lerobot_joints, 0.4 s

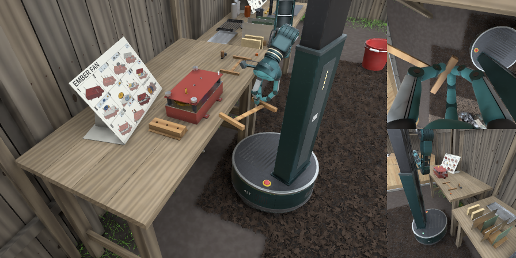R joints -124 12 117 -28 -85 -153, -103 387 942, 1 19 -98, -4 -98 -19, 7, tips 0 -22 152, 6 3 151, -6 4 148. Torso joints 707. Base. Camera -592 1151 1543, 59 -50 -64, -68 -73 -6
{"j1.pos": -124.4, "j2.pos": 12.4, "j3.pos": 117.1, "j4.pos": -27.7, "j5.pos": -85.4, "j6.pos": -152.7, "grip.pos": 5, "thumb_x.pos": 0.0, "thumb_y.pos": -21.7, "thumb_z.pos": 152.5, "index_x.pos": 5.9, "index_y.pos": 3.4, "index_z.pos": 151.3, "middle_x.pos": -6.3, "middle_y.pos": 3.7, "middle_z.pos": 147.9, "t1.pos": 706.9, "forward.pos": 0.0, "left.pos": 0.0, "turn_left.pos": 0.0}

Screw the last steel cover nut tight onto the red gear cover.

{"j1.pos": -124.4, "j2.pos": 12.0, "j3.pos": 116.7, "j4.pos": -27.8, "j5.pos": -84.6, "j6.pos": -152.3, "grip.pos": 0, "thumb_x.pos": 0.0, "thumb_y.pos": -5.4, "thumb_z.pos": 144.8, "index_x.pos": -11.2, "index_y.pos": -6.5, "index_z.pos": 139.0, "middle_x.pos": 2.3, "middle_y.pos": -1.1, "middle_z.pos": 142.7, "t1.pos": 749.9, "forward.pos": 0.1, "left.pos": 0.0, "turn_left.pos": 0.0}
